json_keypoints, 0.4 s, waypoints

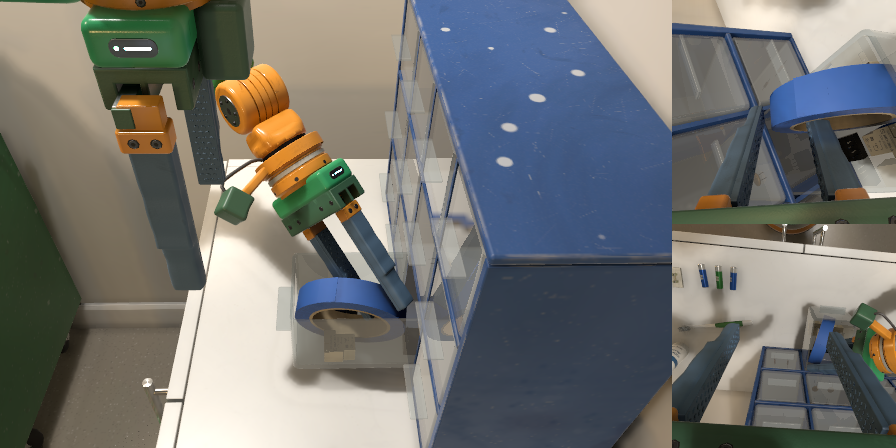R 362 -6 294, 0 0 -100, 0 100 0, 80. L 496 76 100, 54 -55 -64, -58 31 -75, 36. Camera 436 -254 526, 3 72 -70, 100 -3 2
{"right": {"points": [362.5, -6.0, 414.2, 362.2, -56.2, 294.3, 362.4, 43.8, 294.1]}, "left": {"points": [431.2, 141.8, 176.8, 479.4, 84.5, 79.0, 511.9, 67.1, 121.2]}}

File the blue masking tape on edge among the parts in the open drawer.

{"right": {"points": [361.9, -5.9, 414.3, 361.7, -55.9, 294.3, 361.9, 44.1, 294.3]}, "left": {"points": [431.0, 141.7, 176.4, 489.9, 78.9, 92.3, 501.4, 72.7, 107.4]}}
